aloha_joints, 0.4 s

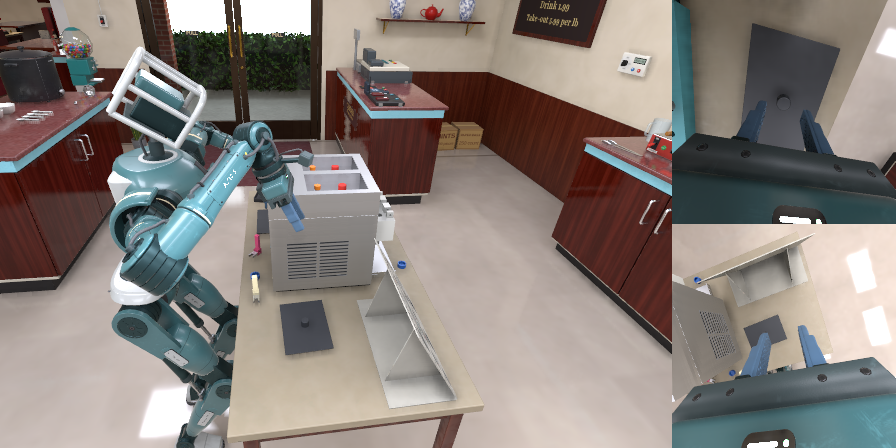R joints 134 67 -91 113 102 -104 52, 401 -310 498, 42 -4 -91, -8 -100 1, 39. L joints 104 95 -129 96 95 -65 -90, 313 516 90, 0 -15 -99, -100 -3 1, 48. Torso joints 363. Base. Camera 374 -1060 944, 13 85 -52, 99 -13 3
[1.813, 1.657, -2.253, 1.681, 1.658, -1.136, -1.562, 0.44, 2.343, 1.162, -1.591, 1.975, 1.785, -1.816, 0.901, 0.36, 0.363, 0.000, 0.000, 0.000]

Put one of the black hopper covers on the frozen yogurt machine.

[1.713, 1.566, -2.334, 1.615, 1.704, -0.949, -1.579, 0.44, 2.343, 1.162, -1.591, 1.975, 1.785, -1.816, 0.901, 0.36, 0.363, 0.000, 0.000, 0.000]
